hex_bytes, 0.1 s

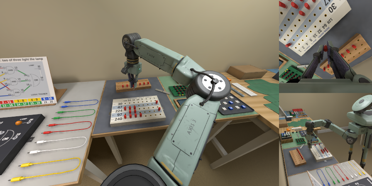R -35 339 490, 0 100 1, -82 -1 58, 10. Base. Head -8 40. Camera 461, 0 64 77, 100 0 0

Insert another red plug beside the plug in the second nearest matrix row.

8006E580C7FA7FB817FF0800800800800800
